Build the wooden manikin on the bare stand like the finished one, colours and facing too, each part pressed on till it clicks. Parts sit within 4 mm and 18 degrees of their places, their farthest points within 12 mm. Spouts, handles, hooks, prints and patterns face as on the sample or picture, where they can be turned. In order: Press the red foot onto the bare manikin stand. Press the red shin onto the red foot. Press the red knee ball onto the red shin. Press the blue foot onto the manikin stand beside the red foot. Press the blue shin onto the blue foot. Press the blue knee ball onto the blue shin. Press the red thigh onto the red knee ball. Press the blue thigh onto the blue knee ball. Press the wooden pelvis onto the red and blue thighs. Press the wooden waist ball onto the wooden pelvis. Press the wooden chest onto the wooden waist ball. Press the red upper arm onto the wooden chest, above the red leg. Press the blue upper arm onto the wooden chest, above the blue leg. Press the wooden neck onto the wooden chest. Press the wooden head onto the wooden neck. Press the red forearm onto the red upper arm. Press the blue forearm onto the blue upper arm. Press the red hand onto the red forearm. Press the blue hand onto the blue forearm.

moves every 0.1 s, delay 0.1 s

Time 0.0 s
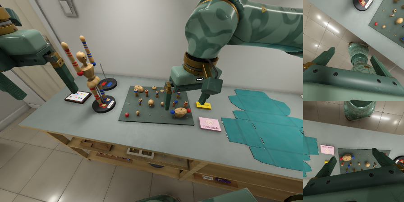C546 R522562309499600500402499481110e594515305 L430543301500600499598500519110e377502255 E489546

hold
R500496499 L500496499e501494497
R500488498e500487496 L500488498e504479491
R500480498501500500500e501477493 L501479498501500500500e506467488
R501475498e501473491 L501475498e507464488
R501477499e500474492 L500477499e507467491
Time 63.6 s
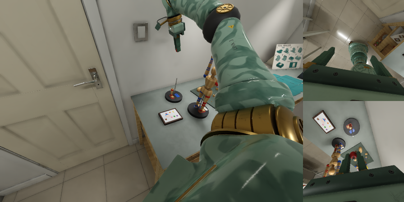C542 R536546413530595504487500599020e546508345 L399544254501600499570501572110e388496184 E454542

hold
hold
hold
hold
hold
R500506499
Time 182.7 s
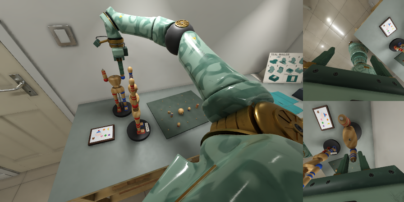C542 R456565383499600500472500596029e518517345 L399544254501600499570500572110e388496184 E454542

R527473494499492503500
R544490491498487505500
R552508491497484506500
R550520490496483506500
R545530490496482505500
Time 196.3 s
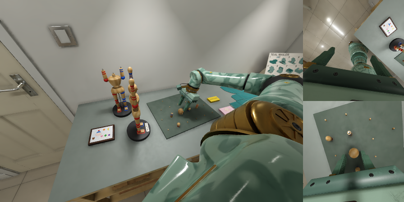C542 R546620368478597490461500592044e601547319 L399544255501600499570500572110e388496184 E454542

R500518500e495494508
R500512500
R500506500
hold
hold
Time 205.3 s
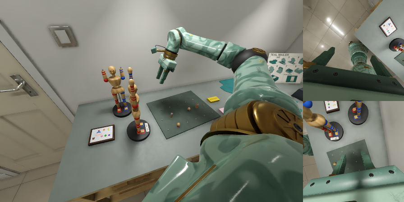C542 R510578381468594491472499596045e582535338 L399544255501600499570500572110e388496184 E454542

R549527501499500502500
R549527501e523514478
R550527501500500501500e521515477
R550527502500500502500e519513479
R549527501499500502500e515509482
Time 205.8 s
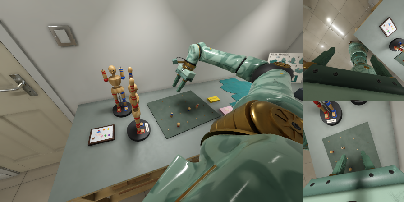C542 R537592381466593490472500596045e596542327 L399544254501600499570500572110e388496184 E454542

R550528501499501502500
R549527501
R548527502500500501500
R547527502500500501500
R541525501500500501500
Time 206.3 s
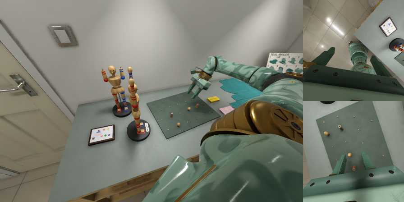C542 R563607382462592489472500596045e602545319 L399544255501600499570500572110e388496184 E454542

R532522501500500501500e499506499
R520517501
R511512501
R505506500
hold
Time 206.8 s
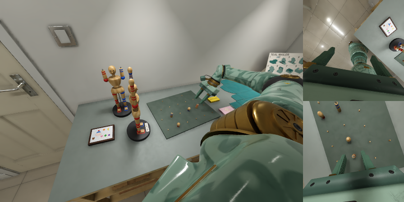C542 R577617382461591489472500596045e601547319 L399544255501600499570500572110e388496184 E454542

hold
hold
hold
R500504499500500500479
R501508498
R501514498
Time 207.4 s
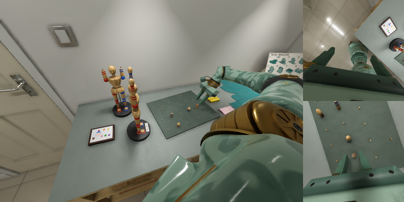C542 R578619382461591489472500596033e601547319 L399544255501600499570500572110e388496184 E454542

R501519498
R501522499
R500520500
R500515500e494496508
R500509500e495495507
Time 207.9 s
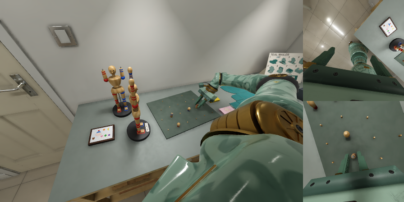C542 R578629381461591488472500596024e599548322 L399544255501600499570500572110e388496184 E454542

R501504500
hold
hold
R500500499500500500476
hold
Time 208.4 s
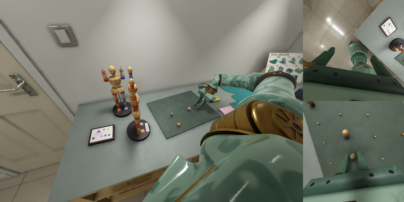C542 R578631381461591488472500596023e598546324 L399544254501600499570500572110e388496184 E454542

hold
hold
R500498500
R500493500
R498486499e505495495
R489475499
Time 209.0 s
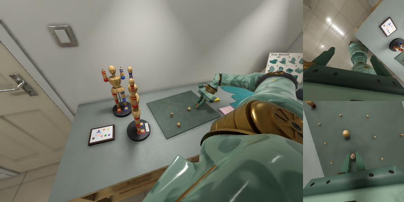C542 R578630381461591488472500596014e598546323 L399544254501600499570500572110e388496184 E454542

R477466498
R466461498
R459461498
R456462498
R455464498
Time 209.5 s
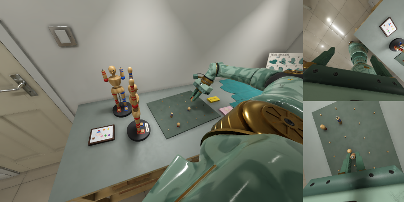C542 R565613381461592489472500596014e602543319 L399544255501600499570500572110e388496184 E454542

R454465497
R453466497
R453467498
R452467498
R451468498
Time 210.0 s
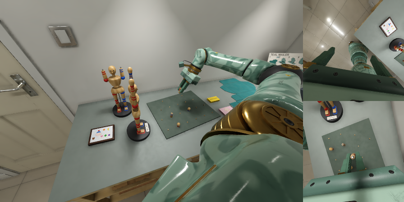C542 R541595380461592489472499596014e598541324 L399544255501600499570501572110e388496184 E454542

R450470498
R450471498500500500500
R449472498
R449473498
R449474498500500500500
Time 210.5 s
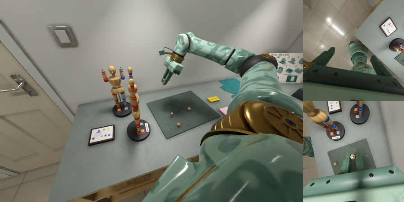C542 R511578380461591489472500596014e586537335 L399544255500600499570501572110e388496184 E454542

R449474498e465485521
R449474498e462483519
R449473498e460482517
R449474498e457483514
R448474498
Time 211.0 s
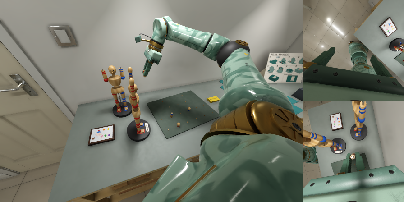C542 R484565379461591488472500596014e567529346 L399544254500600499570501572110e388496184 E454542

R448474498
R448474498
R448473498
R448474498
R449477498
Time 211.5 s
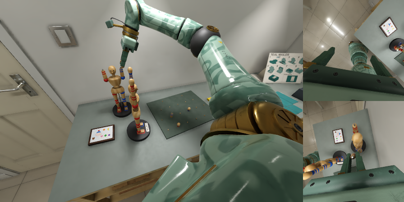C542 R457551378461591488472501596014e541520349 L399544255500600499570501572110e388496184 E454542

R455489499
R463500499
R478509501
R492511501
hold
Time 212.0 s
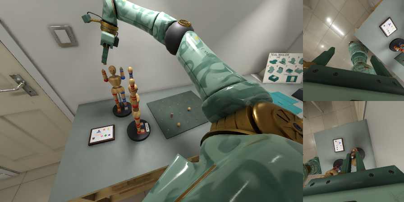C542 R438549378461591488472500596014e518516345 L399544255501600499570500572110e388496184 E454542

R501502500
hold
hold
hold
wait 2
R498501499
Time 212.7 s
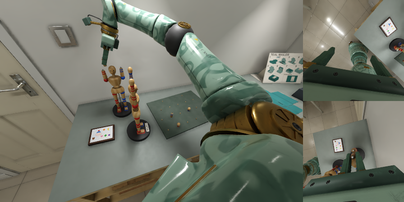C542 R438551378461591489472500596014e518518346 L399544255501600499570500572110e388496184 E454542

R494503498
R491505496
R491507496
R494507498
R498506499500500501500
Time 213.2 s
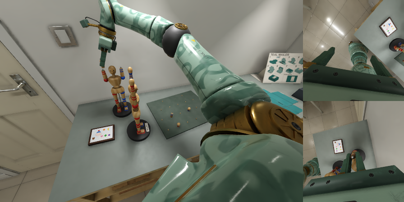C542 R435553377461591488472500596014e516519345 L399544255501600499570500572110e388496184 E454542

R500506500
R500508500
R500509499
R499508499
R500510500
